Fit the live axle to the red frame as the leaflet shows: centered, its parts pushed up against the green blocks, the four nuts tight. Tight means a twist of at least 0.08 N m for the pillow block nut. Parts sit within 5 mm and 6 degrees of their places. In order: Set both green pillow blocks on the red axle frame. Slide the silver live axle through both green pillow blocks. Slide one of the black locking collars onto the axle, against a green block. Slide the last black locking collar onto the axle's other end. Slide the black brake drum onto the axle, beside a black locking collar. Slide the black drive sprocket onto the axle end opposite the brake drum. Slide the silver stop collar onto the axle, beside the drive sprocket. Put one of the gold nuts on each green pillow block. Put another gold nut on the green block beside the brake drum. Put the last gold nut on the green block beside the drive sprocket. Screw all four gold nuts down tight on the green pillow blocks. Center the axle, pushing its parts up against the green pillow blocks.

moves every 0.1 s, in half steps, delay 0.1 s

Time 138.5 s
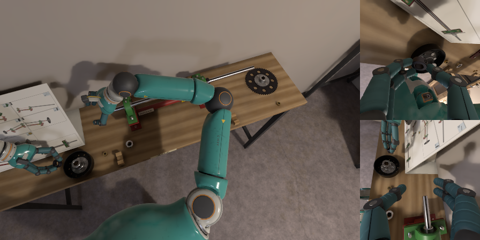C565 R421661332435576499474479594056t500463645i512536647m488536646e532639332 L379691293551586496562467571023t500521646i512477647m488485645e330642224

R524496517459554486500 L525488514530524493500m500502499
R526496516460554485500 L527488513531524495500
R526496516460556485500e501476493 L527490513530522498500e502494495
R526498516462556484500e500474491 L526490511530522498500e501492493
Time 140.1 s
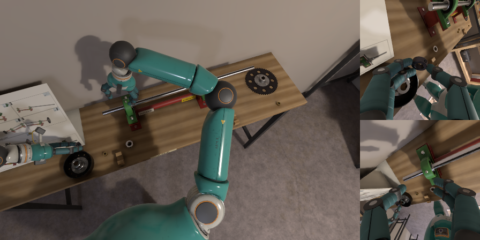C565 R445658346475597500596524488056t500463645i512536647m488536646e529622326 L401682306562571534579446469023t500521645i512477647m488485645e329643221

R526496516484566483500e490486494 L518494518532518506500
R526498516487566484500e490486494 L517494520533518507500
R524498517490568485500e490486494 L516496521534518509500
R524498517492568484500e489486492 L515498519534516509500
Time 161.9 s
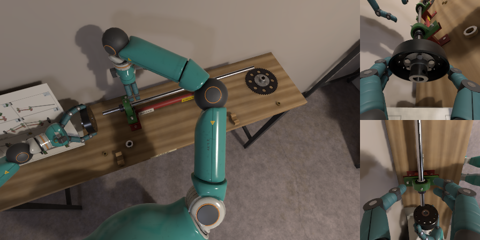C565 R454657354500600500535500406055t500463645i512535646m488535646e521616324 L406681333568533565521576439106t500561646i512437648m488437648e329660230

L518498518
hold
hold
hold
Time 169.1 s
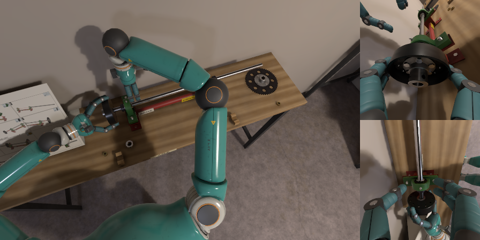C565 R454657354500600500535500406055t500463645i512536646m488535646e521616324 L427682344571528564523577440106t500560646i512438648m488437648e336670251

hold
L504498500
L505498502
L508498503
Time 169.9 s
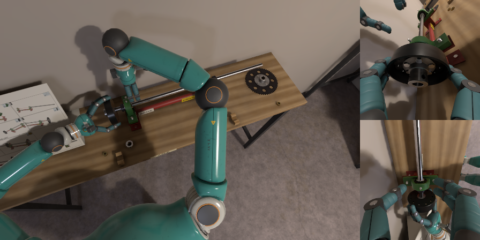C565 R454657354500600500535500406055t500463645i512536646m488535646e521616323 L429682344571528564523577441106t500560646i512437648m488437648e337671252

hold
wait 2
R520506508t500508500i500492500m500492500
R541512514t500512500i500488500m500488500e535502498
R563522521t500512500m500488500
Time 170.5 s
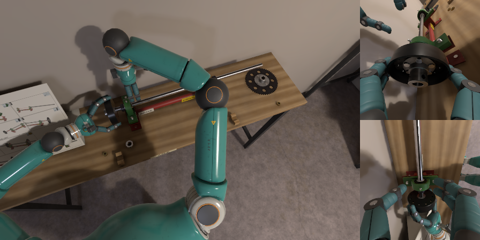C565 R457658355500600500535500406049t500467645i512533646m488532647e525616323 L429682344571528564523577440106t500560646i512437648m488437648e337671252

R571530524t500503500i500498500m500498500
R561548522t500513496i500490498m500490497
R541564514t500502500i500499500m500498500
R521564505t500513496i500490498m500489497
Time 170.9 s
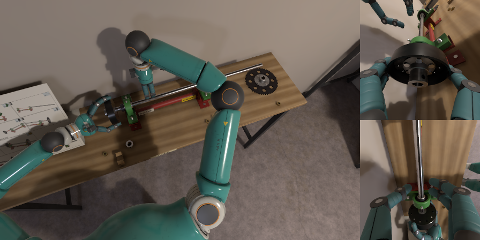C565 R469664359500600500535500406032t500476645i512526646m488525646e534619324 L430682344571528564523577440106t500560646i512437648m488437648e337671252

R507556501t500497502i500500501m500501501
R500548500t500505499i500495499m500496499
R500538500t500494503i500502502m500504502
R500522500i500502501
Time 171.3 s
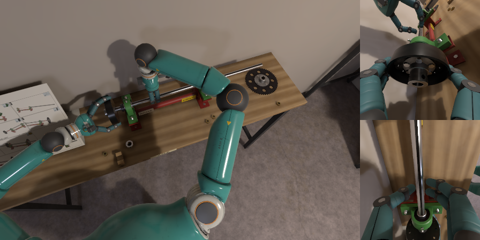C565 R471677360500600500535500406021t500481644i512520646m488519645e538624325 L429682344571528564523577440106t500560646i512437648m488437648e337671252

hold
hold
Rt500505500i500496500m500496500
Ri500495500m500495500
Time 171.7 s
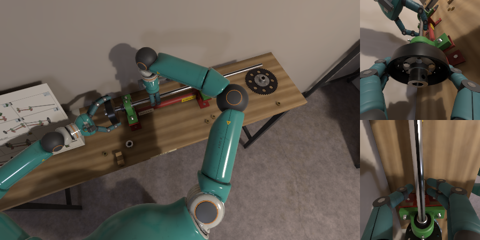C565 R471680360500600500535500406026t500478646i512521647m488521647e539625326 L430682344571528564523577440106t500560646i512437648m488437648e337671252

Rm500495500
Rt500503499
Rt500509497i500494498m500494498
Rt500501500i500499500m500499500
R499500498i500499500m500499500
R490500494 L502498499
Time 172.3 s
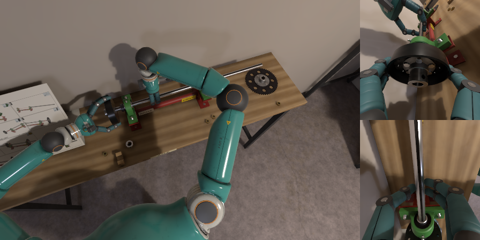C565 R471680360500600500535500406016t500484645i512516646m488516646e539625326 L430682344571528564523577440106t500560646i512437648m488437648e337671252

R477500491 L504498500
R471498488t500501499e478490500 L505498502e503494505
R471498488 L505498502
R472498490t500502499 L505498502
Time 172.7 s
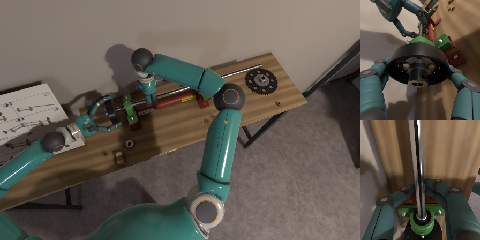C565 R468680359500600500535500406017t500482646i512516647m488516647e536624326 L430682345571528564523577440106t500560646i512437648m488437647e337671253

R475500491 L505498502
R483500493
hold
hold
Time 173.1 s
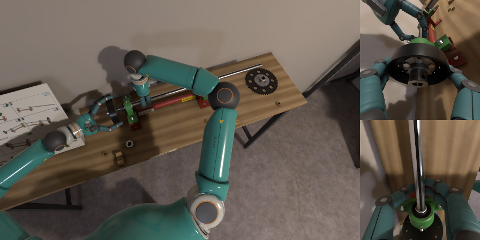C565 R463680357500600500535500406017t500482646i512516647m488516647e532624326 L431682345571528564523577440106t500560646i512437648m488437647e338671254

Rt500503499
Ri500499500
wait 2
R491500496t500504499i500497499m500497499
R480500492t500508497i500494498m500493498
R475500491t500512495i500491496m500490496
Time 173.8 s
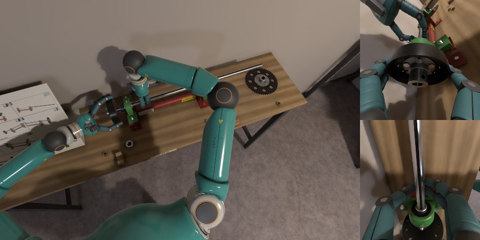C565 R461680356500600500535500406015t500483645i512516646m488516647e530624327 L431682345571528564523577440106t500560646i512437648m488437647e338671254

R477500490i500491497
R475500491t500511496m500491497
R475498491
R483498493t500512495i500491497m500491497
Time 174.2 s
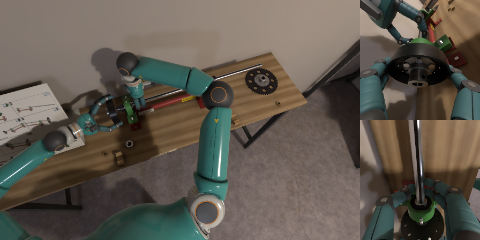C565 R457680355500600500535500406014t500484645i512515646m488515646e527623327 L431682345571528564523577440106t500560646i512437648m488437647e338671254

hold
hold
R496500497t500511496i500492497
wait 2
Rt500508497i500494498m500493498
Rt500503499i500498499m500498499
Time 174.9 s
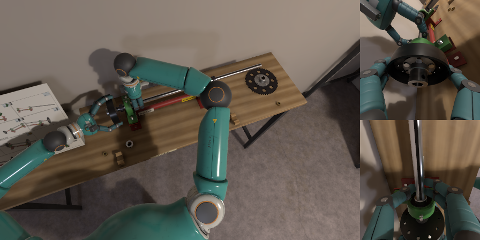C565 R455680354500600500535500406014t500484645i512515646m488515646e526623327 L431682345571528564523577440106t500560646i512437648m488437647e338671254

Rt500499500i500501500m500501500
Rt500498500i500502500m500502500
Rt500497500i500503500m500503500
Rt500497500i500503500m500503500
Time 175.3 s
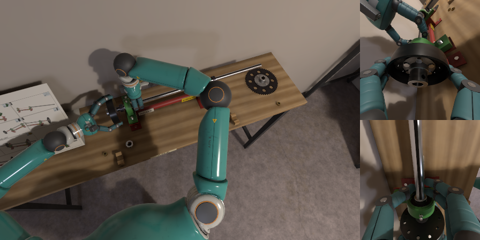C565 R455680354500600500535500406017t500482645i512516646m488517647e526623327 L431682345571528564523577440106t500560646i512437648m488437647e338671254

Ri500503500m500503500
hold
R504500503t500499500i500502500m500502500
R522500507t500499500
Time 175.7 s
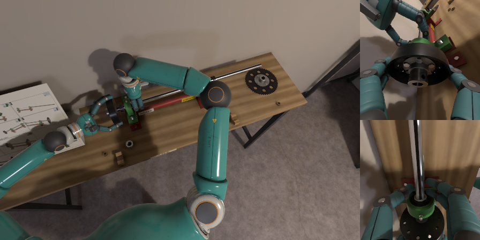C565 R455680354500600500535500406023t500479645i512520646m488520647e526623327 L431682345571528564523577440106t500560646i512437648m488437647e338671254

R540502513
R547504516t500499500
R541504514
R524502508
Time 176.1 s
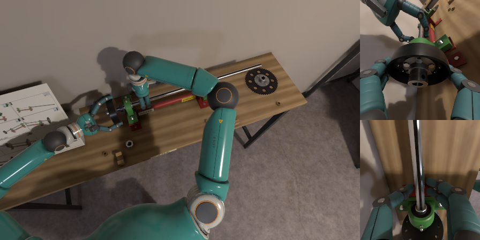C565 R463680357500600500535500406025t500478645i512521646m488521647e531624327 L431682345571528564523577440106t500560646i512437648m488437647e338671254

R510500502
hold
Rt500504500i500496500m500496500
Rm500495500
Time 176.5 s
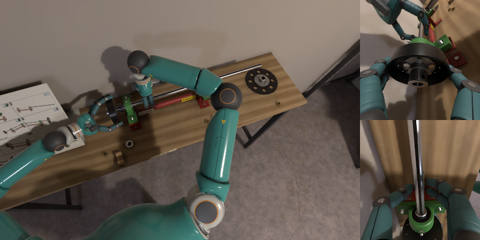C565 R465681357500600500535500406026t500478645i512521646m488521647e534625326 L431682345571528564523577440106t500560646i512437648m488437647e338671254

Rt500504500i500496500m500495500 Lm500524502
Rt500504500i500496500m500496500
Rt500507497i500496498m500495498
Rt500516493i500489495m500489495
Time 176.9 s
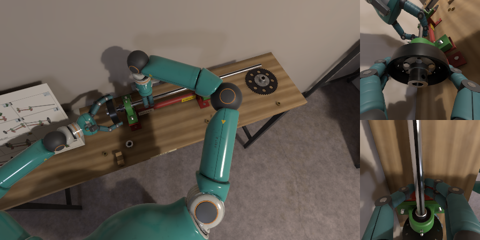C565 R465680357500600500535500406016t500482645i512515646m488515647e534625327 L431682345571528564523577440106t500560646i512437648m488436647e338671254

Rt500520490i500486494m500486493
Rt500520491m500486494
Rt500522489i500485494m500485493
Rt500523488i500485494m500484493
Rt500524488i500483494m500482493
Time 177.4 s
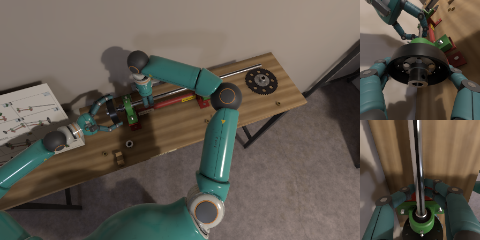C565 R465681357500600500535500406012t500484644i512514645m488514645e534625327 L431682345571528564523577440106t500560646i512437648m488436647e338671254

R499498498m500483493
R491498496
R482498491
R474498489t500522489i500485493m500484493
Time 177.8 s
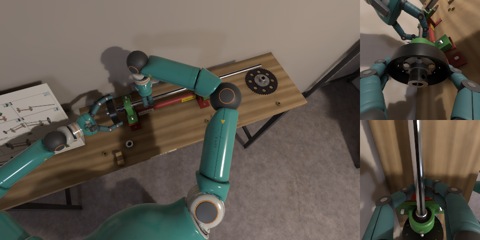C565 R464681357500600500535500406012t500484644i512513646m488514645e533625327 L431682345571528564523577440106t500560646i512437648m488436647e338670254

R471498488t500521490m500485494e478490500
R471496488t500520491i500486494
R471496488m500486494
R471496488t500519491i500487494
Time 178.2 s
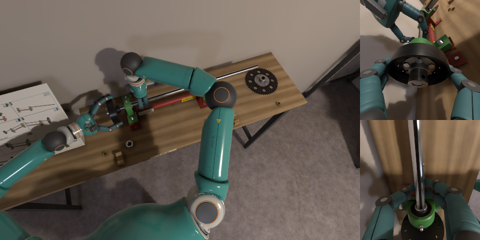C565 R460681355500600500535500406012t500484644i512513646m488514645e530624327 L431682345571528564523577440106t500560646i512437648m488436647e338670254

R474496489
R482496491
hold
R494496497
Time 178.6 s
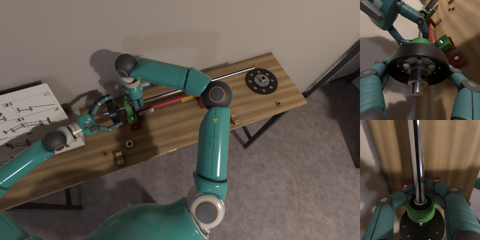C565 R456681354500600500535500406012t500484644i512513645m488514645e526623327 L431682345571528564523577440106t500560646i512437648m488436647e338670254

hold
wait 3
Rt500515494i500490496m500489496 L500500500t500471501i500517503m500518503
Rt500505498i500496499m500496499 Lt500490501i500506501m500506501
Rt500499500i500501500m500501500 Lt500501500i500499500m500499500
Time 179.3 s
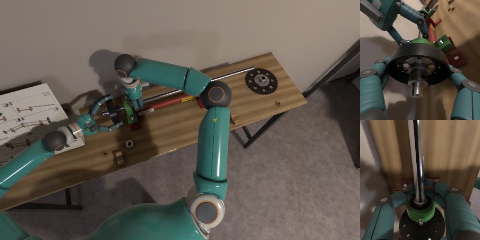C565 R456681354500600500535500406013t500484644i512514646m488514646e526623327 L431682345571528564523577441107t500560646i512437648m488436647e338670254

Rt500498500i500502500m500502500 Lt500502500i500498500m500498500
Rt500497500i500503500m500503500 L499500498t500503500i500497500m500497500
Lt500503500i500496500m500496500
Ri500502500m500502500 Lt500508500i500496500m500496500
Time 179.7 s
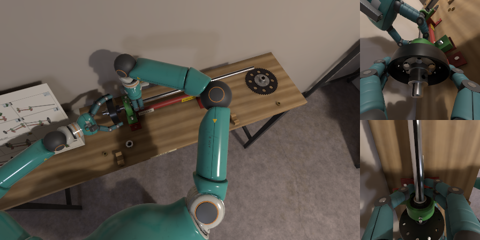C565 R455680354500600500535500406018t500481645i512516646m488516646e526623327 L431682345571528564523577441112t500563646i512434648m488434647e338670254

Ri500502500m500502500 Lt500506500i500499500m500499500
R501498502t500497500i500505500m500505500 L498500496t500506500i500498500m500498500
R501480502t500492500i500510500m500510500 L485494485t500505499i500495499m500496499
R500458500i500509501 L471488475t500504500
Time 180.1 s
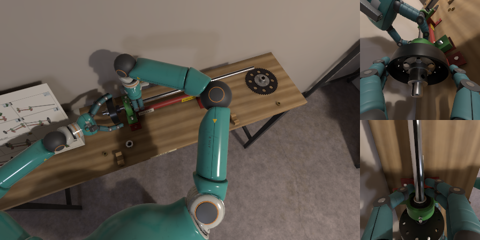C565 R455680354500600500535500406022t500479645i512518646m488519646e526623327 L431682345571528564523577441123t500571646i512431648m488430647e338670253

R499438498t500494501m500507501 L465480467499500503500t500503500m500497500
R499432498 L465474464499502507500
R500440500i500502500 L473466466499502519500
R501458502 L484456470497504529500
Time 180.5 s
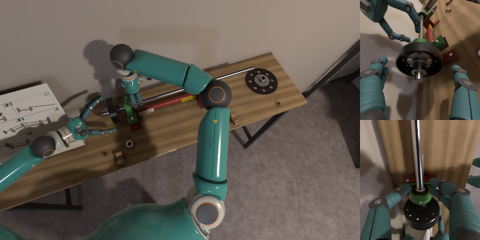C565 R455669354500600500535500406038t500472646i512527647m488527647e525619325 L424678338571530564521577440126t500575646i512426647m488425646e333665245

R500478500 L492452472494506532500
L496454471493506533500
R500500500 L502454470494506532500
L508454469494508532500
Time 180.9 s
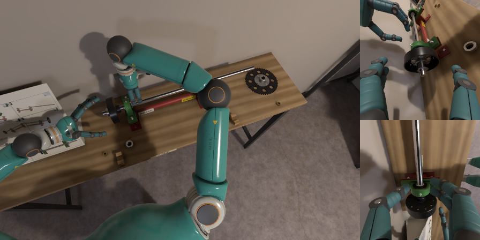C565 R455663354500600500535500406040t500471646i512528647m488528647e524618324 L422669332564547560502578437126t500575646i512426647m488426647e333654244

L516456469494508532500
L518458470494508532500e523444526
L516462471493508531500e523450526
L515468476494508523500
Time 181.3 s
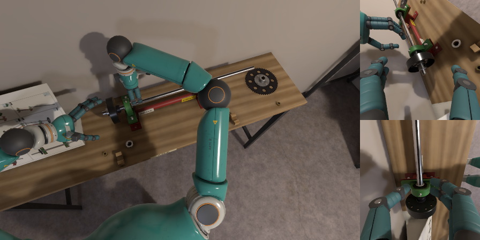C565 R455663354500600500535500406040t500471646i512528647m488528647e524618324 L424660325554564555480573435126t500575646i512426647m488426647e336644248

L510484486496504513500
hold
L500500500
hold
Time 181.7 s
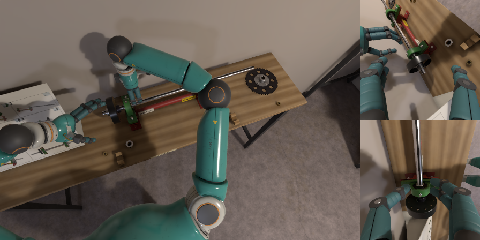C565 R455663354500600500535500406040t500471646i512528647m488528647e524618325 L426656321548571551470568433126t500575646i512426647m488426647e339639252

hold
hold
B500498500
B500495500
B500492500
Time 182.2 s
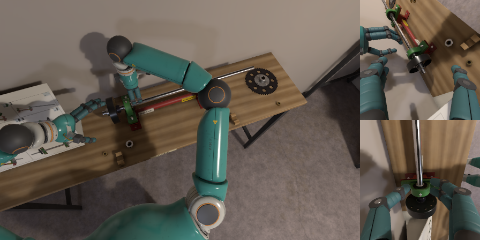C565 R456663354500600500535500406040t500471646i512528647m488528647e524618325 L426656322548571551470568433126t500575646i512426647m488426647e340639252

B500489500
B500486500
B501483500
B501480500
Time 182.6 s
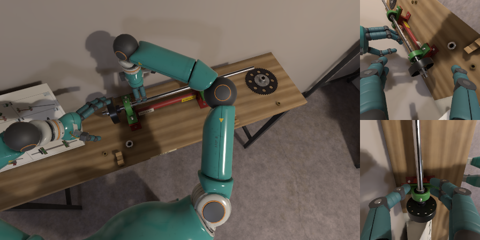C565 R461663356500600500535500406040t500471646i512528647m488528647e528618326 L431656323548571551470568433126t500575646i512426647m488426647e344639253

R501500502 B501477500
B500474500
B500472500
B500470500
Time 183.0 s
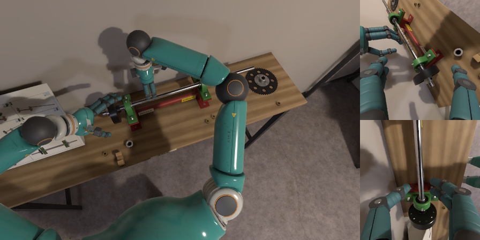C565 R470663360500600500535500406040t500471646i512528647m488528647e537618330 L440656327548571551470568433126t500575646i512426647m488426647e353639257

B501467500
B501465500
B501464500
B501463500
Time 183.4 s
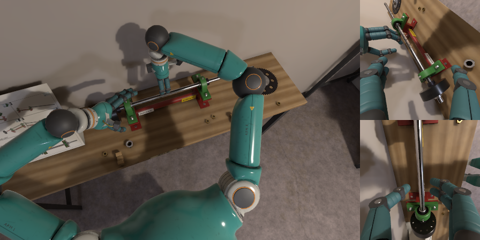C565 R485663366500600500535500406040t500471646i512528647m488528647e554618336 L456656333548571551470568433126t500575646i512426647m488426647e369639263

B501462500
B501462500
B501461500
B500460500
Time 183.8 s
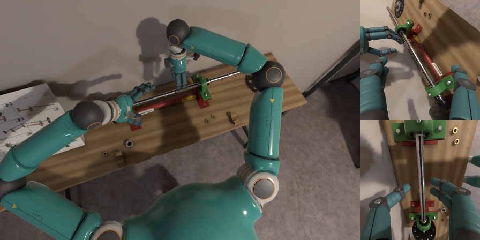C565 R499663371500600500535500406040t500471646i512528647m488528647e565618341 L469656339548571551470568433126t500575646i512426647m488426647e381639268

B500460500
B501460500
B501461500
B501462500
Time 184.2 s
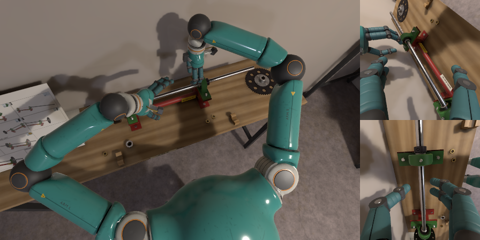C565 R515663377500600500535500406040t500471646i512528647m488528647e581618347 L485656345548571551470568433126t500575646i512426647m488426647e397639274

B501463500
B501464500
B501465500
B500467500
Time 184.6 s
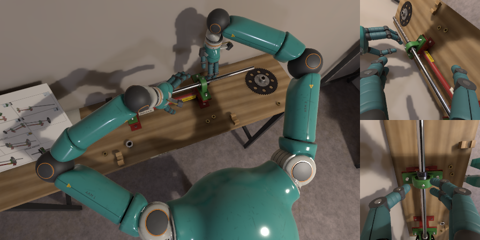C565 R531663384500600500535500406040t500471646i512528647m488528647e600618354 L502656351548571551470568433126t500575646i512426647m488426647e415639282

B500470500
B501472500
B501474500
L498500501 B500477500
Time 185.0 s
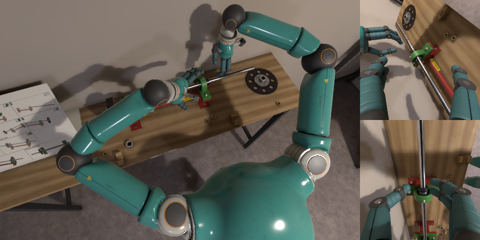C565 R543663388500600500535500406040t500471646i512528647m488528647e611618359 L513656356548571551470568433126t500575646i512426647m488426647e427639286

B500480500
B500482500
B501485500
B501489500
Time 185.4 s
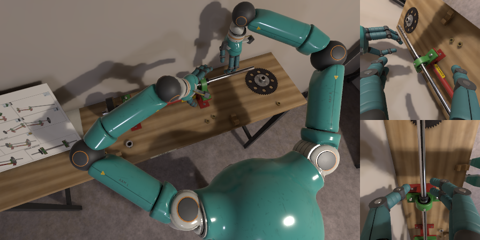C565 R550663391500600500535500406040t500471646i512528647m488528647e617618361 L520656358548571551470568433126t500575646i512426647m488426647e433639288

B500492500
B500495500
hold
hold
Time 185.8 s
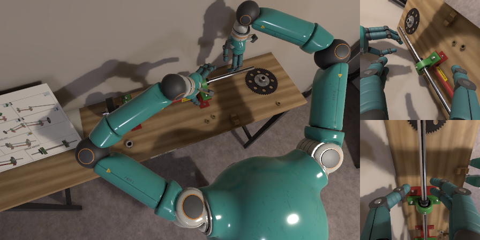C565 R552663392500600500535500406040t500471646i512528647m488528647e621618363 L523656359548571551470568433126t500575646i512426647m488426647e436639290

hold
hold
hold
hold
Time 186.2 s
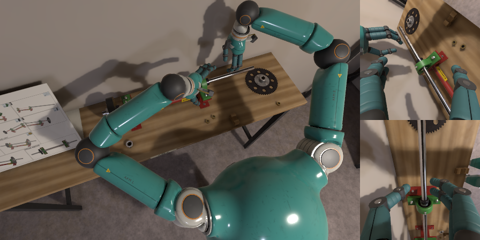C565 R552663392500600500535500406040t500471646i512528647m488528647e620618363 L522656359548571551470568433126t500575646i512426647m488426647e436639290

hold
R523506506501508502500t500495500i500504500m500504500
R551512512501516506500i500505500m500505500
R579518517501524511500
R597522522500530513500
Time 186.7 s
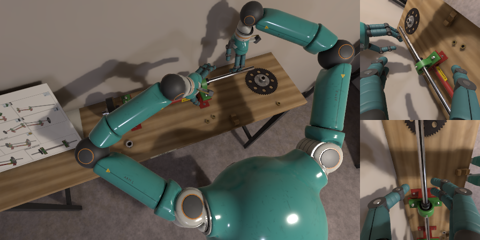C565 R557664393498600501529501404045t500468646i512531647m488530647e626619362 L522656359548571551470568433126t500575646i512426647m488426647e436639290

R607526523501534515500
R610526524501534515500
R610526524498534514500e599526460
R608526525498534514500
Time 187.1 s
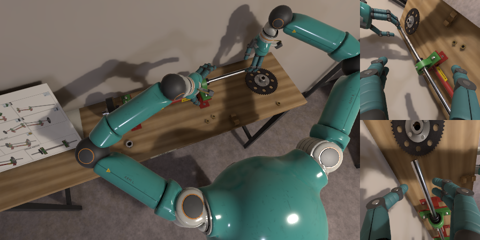C565 R579669398487599504506504400049t500466646i512533647m488533647e650625357 L522656360548571551470568433126t500575646i512426647m488426647e436639290

R602524523498532514500
R594522521498530513500
R572516517497522511500
R547510512497514506500
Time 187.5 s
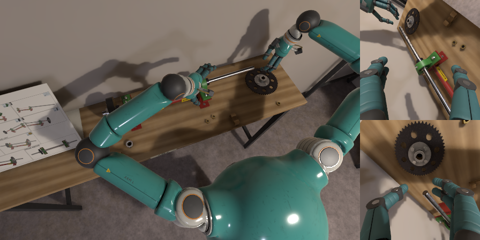C565 R600675403478597506482502402049t500466646i512533647m488533647e667631348 L523656359548571551470568433126t500575646i512426647m488426647e436639290

R522506507
R505502502500502500500
hold
hold
